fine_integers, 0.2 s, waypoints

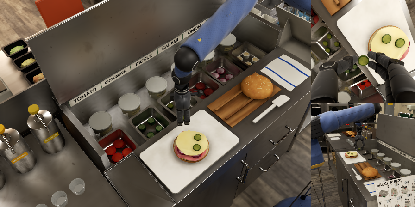R 772 143 223, 0 0 -100, -58 82 0, 26, tips 0 -25 176, 15 21 178, -15 25 178. Base. Camera 341 898 1369, 39 -51 -77, -84 -53 -7
77182,14341,22292,9480,-29893,38,2589,0,-2543,17612,1517,2122,17763,-1517,2470,17806,0,0,0

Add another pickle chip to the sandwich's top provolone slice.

74370,18787,22347,9484,-29863,-27,2338,0,-2370,17554,1517,2184,17792,-1517,2216,17728,0,6,5
